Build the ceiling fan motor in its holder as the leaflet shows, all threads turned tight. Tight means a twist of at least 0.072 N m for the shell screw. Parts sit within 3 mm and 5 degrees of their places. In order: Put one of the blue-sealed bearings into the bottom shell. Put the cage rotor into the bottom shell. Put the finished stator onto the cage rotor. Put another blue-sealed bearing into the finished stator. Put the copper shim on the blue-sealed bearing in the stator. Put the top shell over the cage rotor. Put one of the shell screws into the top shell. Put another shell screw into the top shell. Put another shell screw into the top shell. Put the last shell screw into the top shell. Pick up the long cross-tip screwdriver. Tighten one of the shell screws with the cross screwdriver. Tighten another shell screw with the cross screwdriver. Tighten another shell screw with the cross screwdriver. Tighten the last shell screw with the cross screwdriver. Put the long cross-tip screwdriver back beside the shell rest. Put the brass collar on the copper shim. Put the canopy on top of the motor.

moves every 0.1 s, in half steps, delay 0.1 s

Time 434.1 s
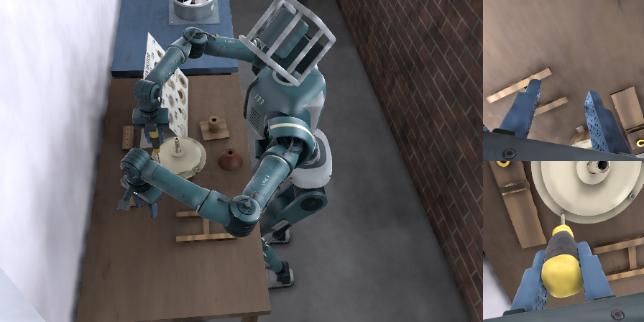C550 R435780511500600500600500508028e464729580 L438776437500600501417500556046e507739411

R503500502499388502500
R500500503500390500500
R502500501502388501500
R502500501502388501500
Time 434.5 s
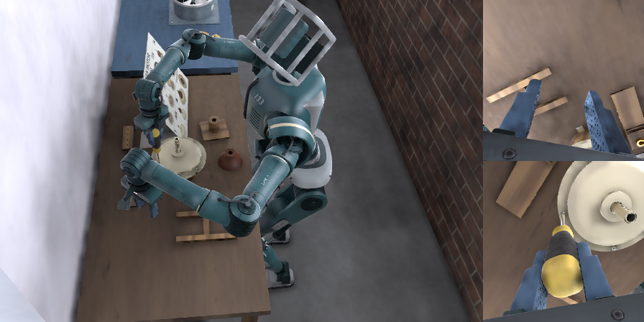C550 R435780511500600500551500586028e463732581 L438776437500600501417500556046e507739411

R500500503500388500500
R499498504500388500500
R499498504500388503500
R499500502500396503500
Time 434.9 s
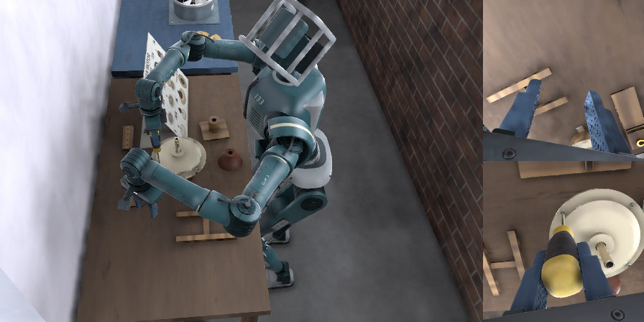C550 R435780512500600500468500595028e462734581 L438776437500600501417500556046e507739411

R499500502500436500500
R499500502500478500500
hold
hold
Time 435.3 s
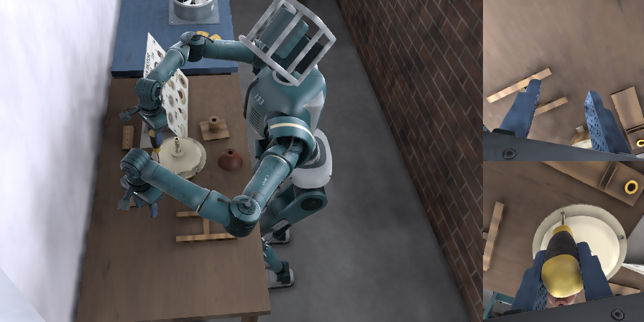C550 R435780512500600500434500575028e462735582 L438776437500600501417500556046e507739411

R500506500
R500512500500508500500
R501510498501548498500
R501504498501592498500
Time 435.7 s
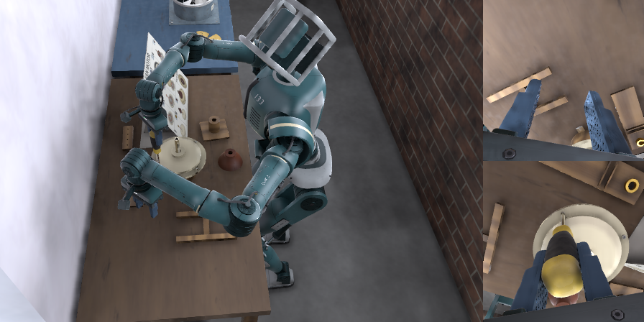C550 R435781512500600500436500577028e462735582 L438776437500600501417500556046e507739411

R502504497501610498500
R501504498500614497500
R500504497500614497500e504486498
R501504496501614498500
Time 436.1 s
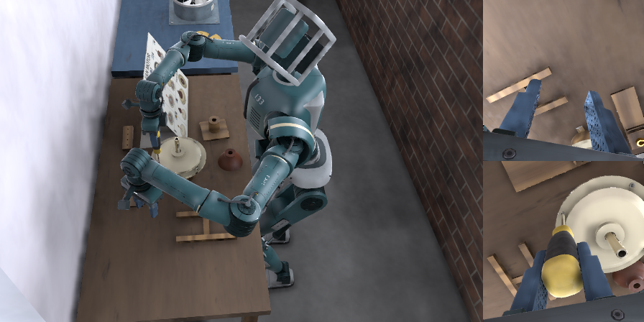C550 R435781512500600500517500598028e462734581 L438776437500600501417500556046e507739411

R501504496501614498500
R500504497501614498500
R500504497500614500500
R498504499500614500500
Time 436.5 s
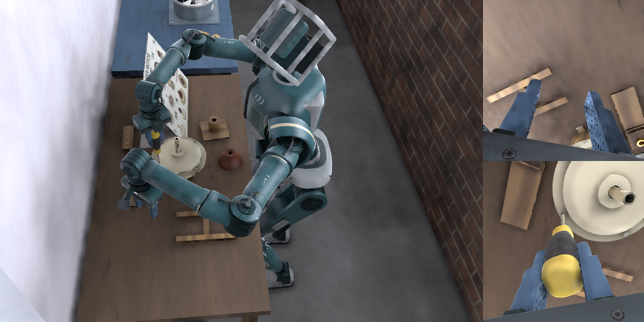C550 R435781511500600500586500551028e463731580 L438776437500600501417500556046e507739411

R498504499500614497500
R497504500500616497500
R498504499501616498500
R497504500501614498500
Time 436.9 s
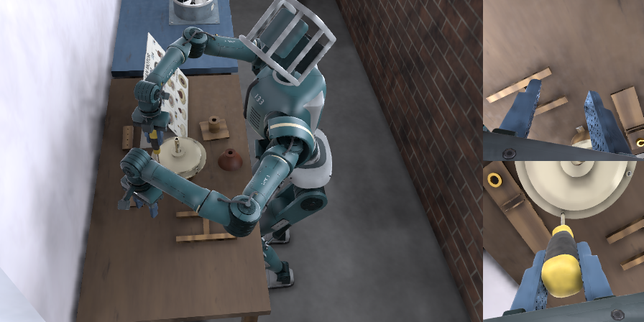C550 R434781511500600500594500467028e464729580 L438776437500600501417500556046e507739411

R497504500500614497500
R499506502500614497500
R500506503500614500500
R500506503500614500500e507480500
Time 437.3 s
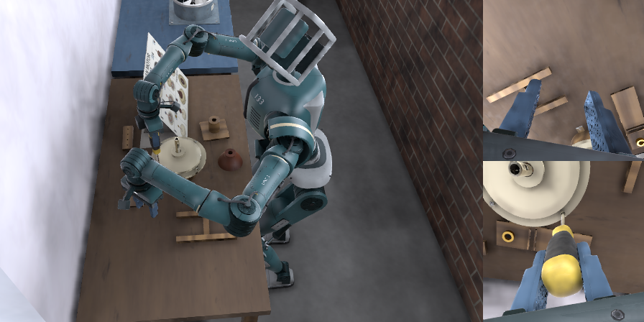C550 R434781511500600500546500411028e465727580 L438775437500600501417500556046e507739411

R499506502500614497500
R500506503500614497500
R502506501501614498500
R502504501501606498500
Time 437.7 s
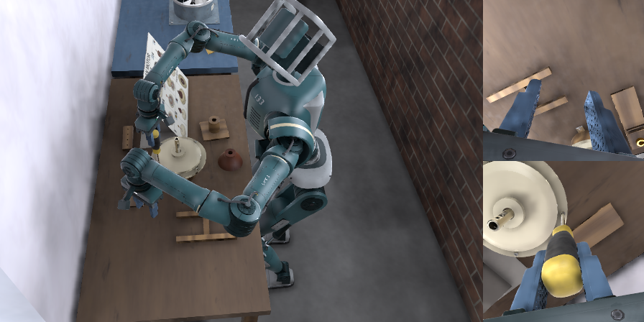C550 R434781512500600500453500412028e466723580 L438775437500600501417500556046e507739411

R502498501501562498500
R500492500500506500500
R498490499500450500500
R498494499500408500500
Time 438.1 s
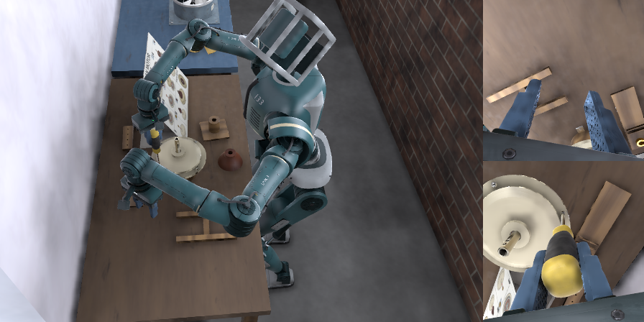C550 R434780512500600500430500429028e467721579 L438776437500600501417500556046e507739411

R500500497500392500500
R501500496500388500500
R501498496499388502500
R501500496499388502500
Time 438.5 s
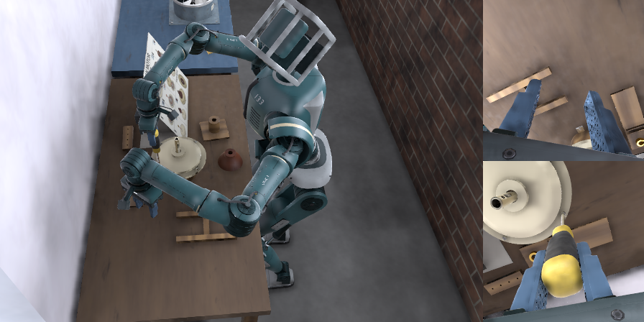C550 R434780511501600500504500400028e466725579 L438775437500600501417500556046e507739411

R501500496499388502500
R502500497500388500500
R503500500500388500500
R503500500499388502500
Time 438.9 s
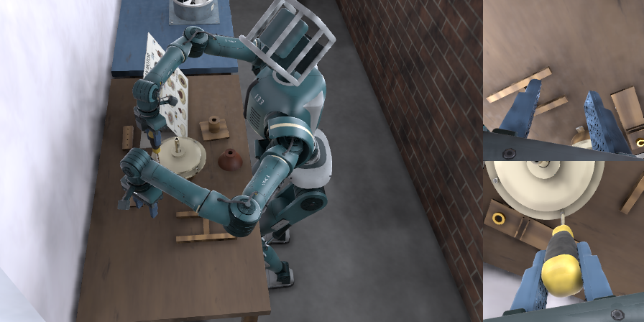C550 R434780511500600500578500438028e465728579 L438776437500600501417500556046e507739411

R504500501499388502500
R503498500500388500500
R503500500500388500500e498504499
R503500502500388500500
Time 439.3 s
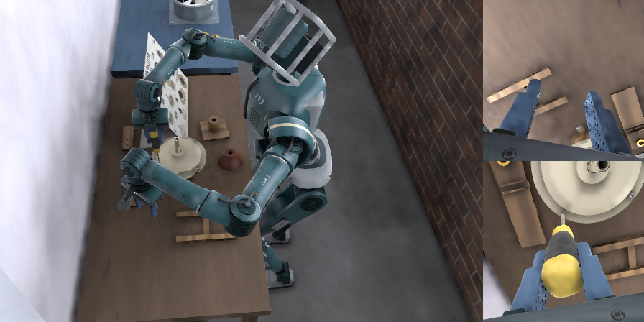C550 R435780511500600500600500508028e464731579 L438775437500600501417500556046e507739411

R502500504499390502500
R502500504499388502500
R500498503500388503500
R502500501502388501500
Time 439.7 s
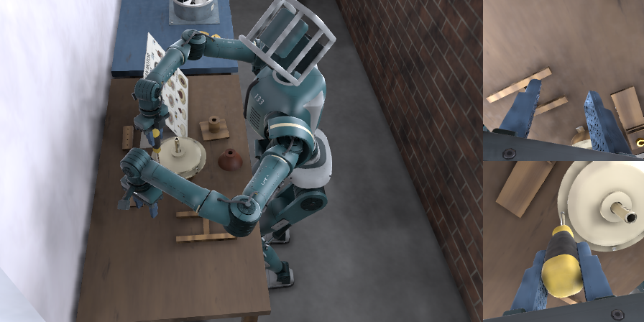C550 R435780511500600500550500586028e463732581 L438776437500600501417500556046e507739411

R500500503500388500500
R500500503500388500500
R498500503500388500500
R499500502500396500500
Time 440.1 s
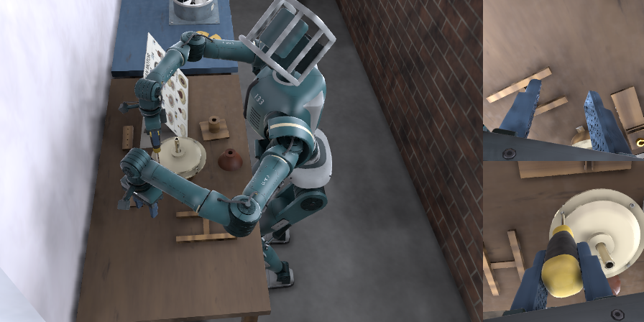C550 R435780512500600500468500595028e462734581 L438776437500600501417500556046e507739411

R499500502500436500500
hold
hold
R500498500499500502500
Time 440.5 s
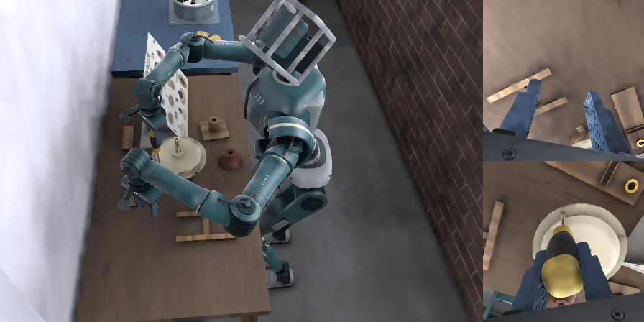C550 R435780512501600500434500575028e462735581 L438776437500600501417500556046e507739411

hold
hold
R500508500
R500514500500506500500
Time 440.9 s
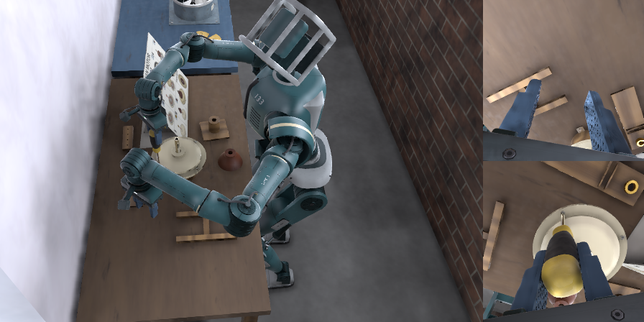C550 R435780512500600500434500575028e462735581 L438776437500600501417500556046e507739411

R500510500501538498500
R501504498501570498500
R502504497501584498500
R502504497501588498500
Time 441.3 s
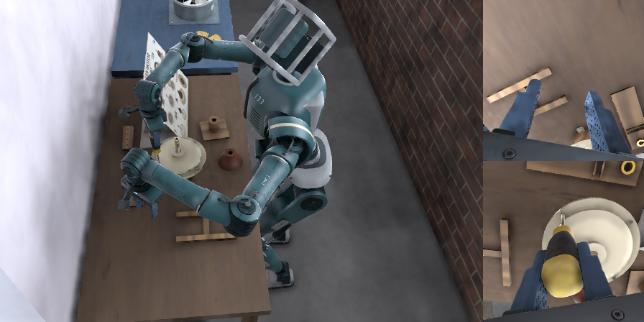C550 R435781512500600500464500593028e462736581 L438775437500600501417500556046e507739411

R501504498501590498500
R501504498500590500500
R501504498501588498500
R500504497501588498500e503488495
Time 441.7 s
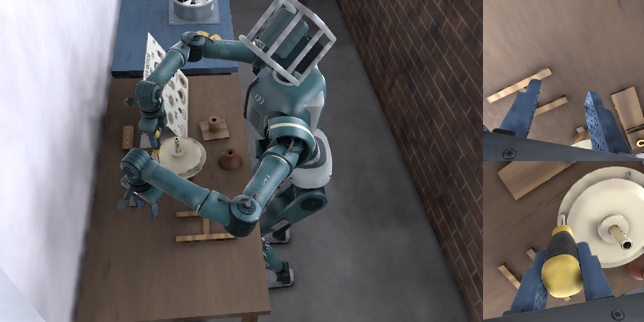C550 R435781511500600500531500595028e462734581 L438776437500600501417500556046e507739411

R500504497501590498500
R500504497501590498500
R500504497501588498500
R498504499500588500500
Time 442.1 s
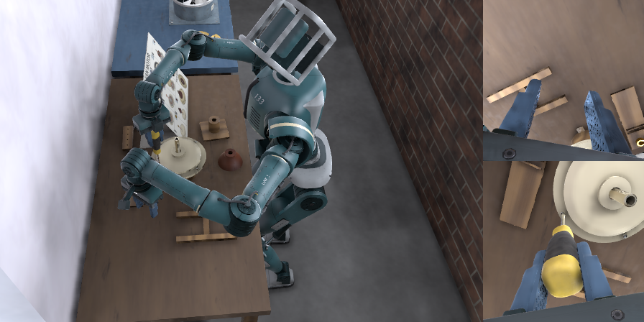C550 R435781511500600500583500555028e463732580 L438776437500600501417500556046e507739411

R500504500500588500500
R498504499500590497500
R497504500500590497500
R498504499501588498500
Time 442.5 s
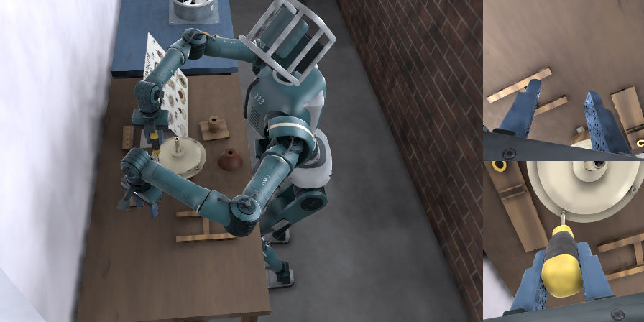C550 R434781511500600500600500500028e463731580 L438776437500600501417500556046e507739411

R500504500501588498500
R499504502500590500500
R499504502498590499500
R497504500500588497500
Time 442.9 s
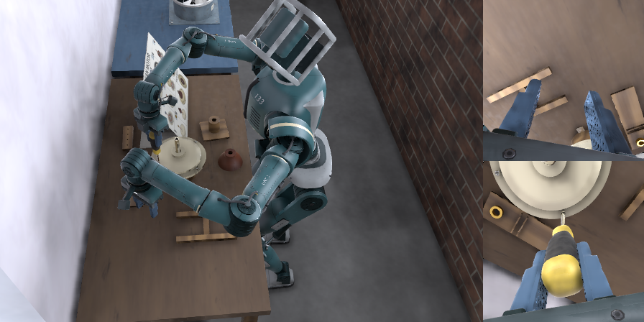C550 R434781511500600500572500431028e464729580 L438775437500600501417500556046e507739411

R500500500500500500500
hold
hold
hold
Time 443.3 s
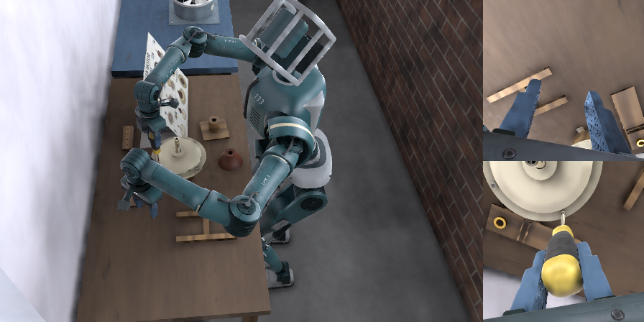C550 R434781511500600500567500425028e464729580 L438776437500600501417500556046e507739411

hold
R500500500500506500500
R500502500500530500500
R497504500500552500500
R497504500500540500500
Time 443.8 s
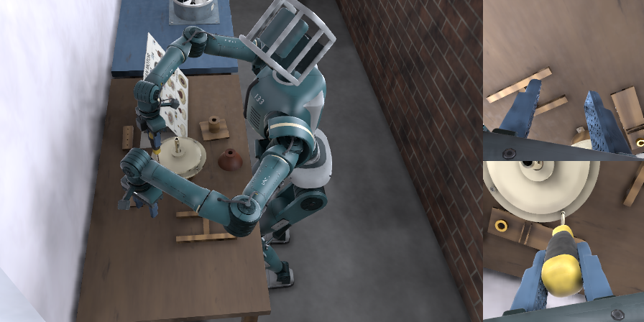C550 R434781511500600500559500419028e464728580 L438775437500600501417500556046e507739411

R500504500500516500500
R500504500
hold
R500502500500500500500
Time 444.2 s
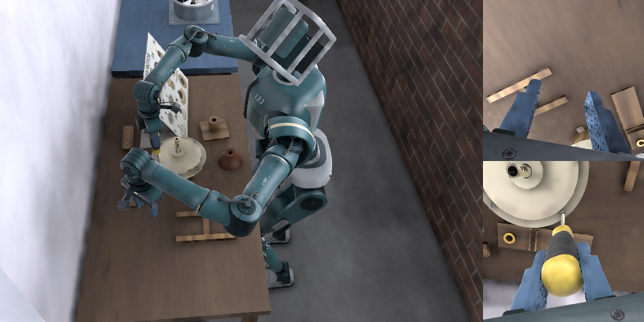C550 R434781511500600500543500410028e464728580 L438775437500600501417500556046e507739411

R500494500500494500500
R500482500500488500500
R503474500500484500500
R508480499500478500500
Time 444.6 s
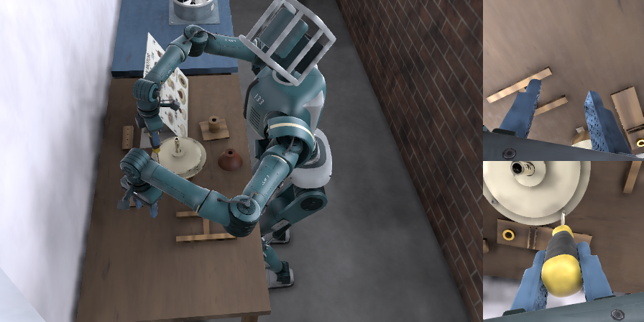C550 R434779511500600500549500413028e465727580 L438776437500600501417500556046e507739411

R510488500500462500500
R514492500500444500500
R523492499500426500500
R530490496500410500500
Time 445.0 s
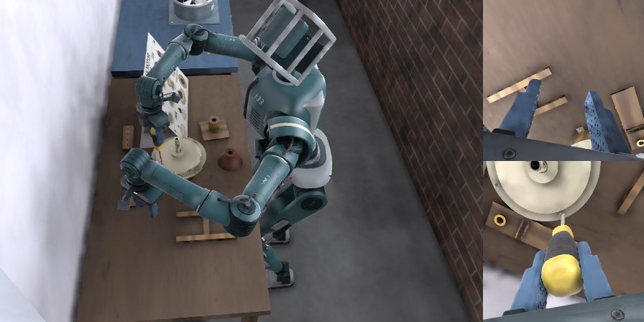C550 R437776511500600500576500435028e465726580 L438776437500600501417500556046e507739411

R532490496499400502500
R534492497500398503500
R533492499502398501500
R533494499501398498500
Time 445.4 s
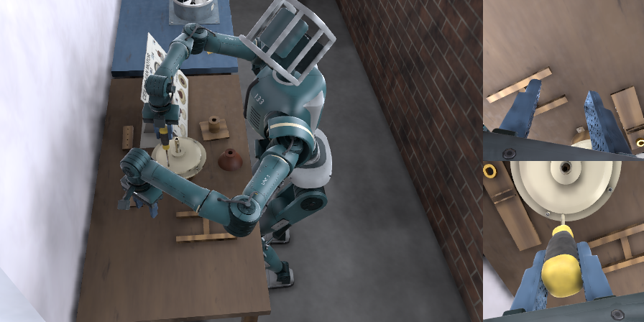C550 R444774510499600500600501505028e464727582 L438776437500600501417500556046e507739411

R533496502500398500500
R533496502500396500500
R532498503500396500500
R531502505500398500500
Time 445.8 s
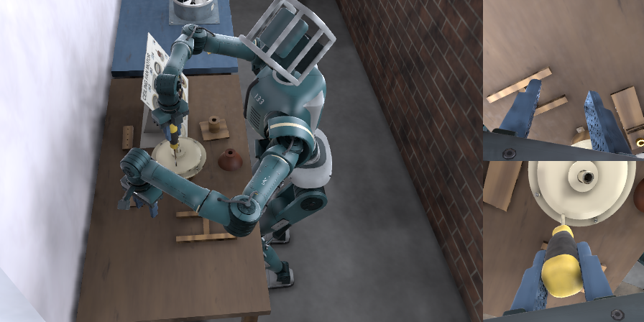C550 R450773511500600500574500567028e463729584 L438776437500600501417500556046e507739411

R531504508502398501500
R531506508502396501500
R530506509500396500500e496510512
R529508511500398500500e496510512
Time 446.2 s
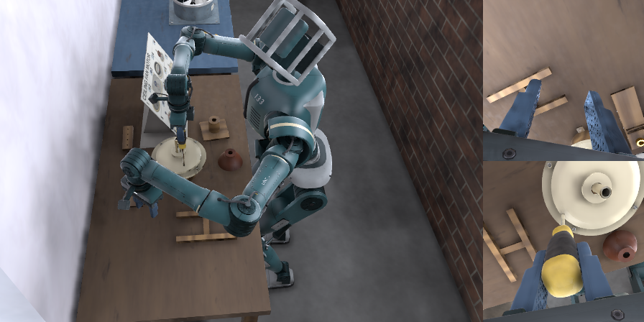C550 R458775512500600500494500600028e462732586 L438776437500600501417500556046e507739411

R531508512500398500500
R532508510500400500500
R526508509500412500500
R520506507502428501500
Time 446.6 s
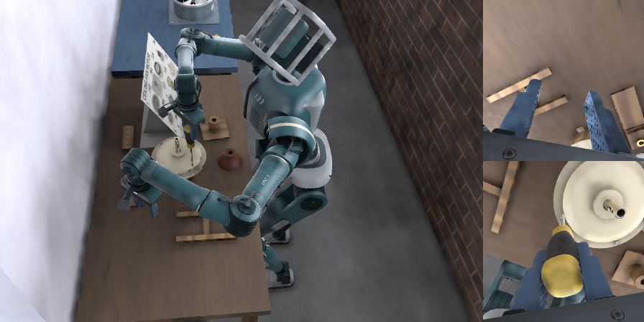C550 R465776515500600500426501568028e461735588 L438776437500600501417500556046e507739411

R515504506500450500500
R510502503500470500500
R504502501500486500500
R500500500
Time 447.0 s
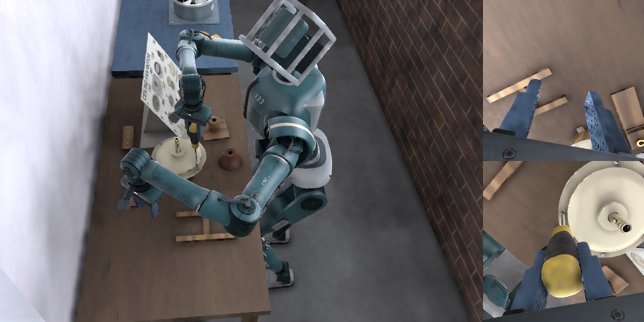C550 R467777516500600500409500541028e461737589 L438776437500600501417500556046e507739411

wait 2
R500500500
R502504501
R502508501
R500510500
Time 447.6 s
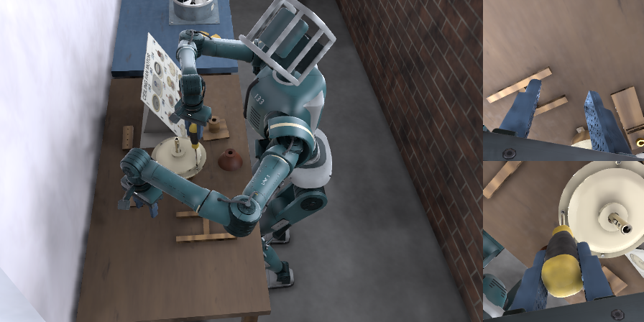C550 R468778516500600500408500539028e461737589 L438776437500600501417500556046e507739411

R500510497
R500510497
R500508497
R497508498500500503500
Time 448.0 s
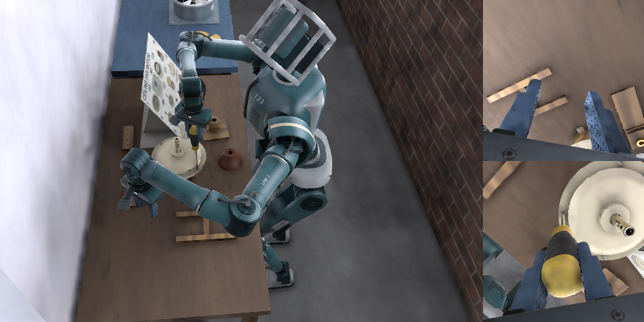C550 R468780516500600500408500539028e460739589 L438776437500600501417500556046e507739411

R497510498
R500500500500500500500
hold
hold
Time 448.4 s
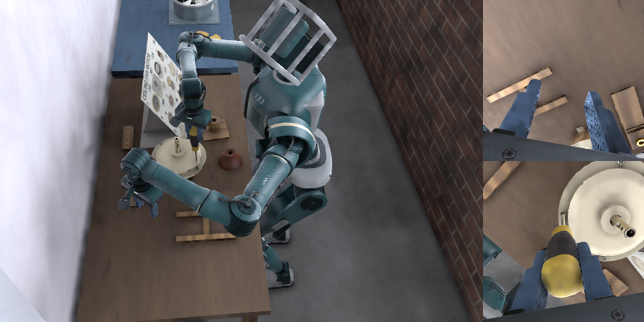C550 R468780515500600500408500539028e460739589 L438775437500600501417500556046e507738411

hold
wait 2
R498504499
R497506498499508502500
R498508499499548502500
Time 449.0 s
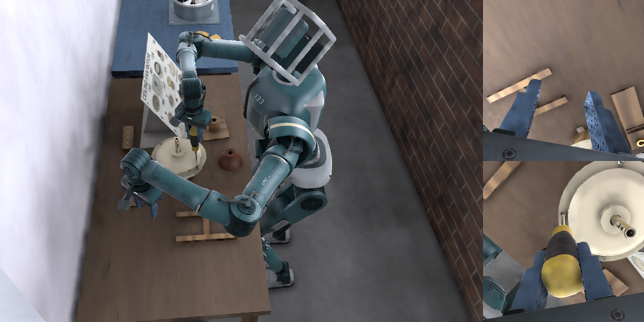C550 R468780515500600500408500539028e460739589 L438775437500600501417500556046e507738411

R500508497500590500500
R500508497500608500500
R500508497499612502500
R500508497499614502500
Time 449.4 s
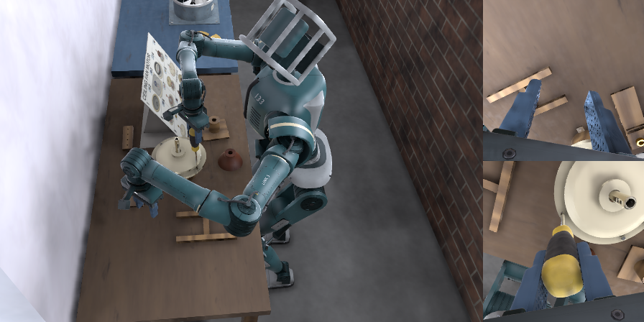C550 R468781515501600501443500582028e461737588 L438775437500600501417500556046e507738411

R498508496500614500500
R498508496500614500500
R498508496499614502500
R497508498499614502500
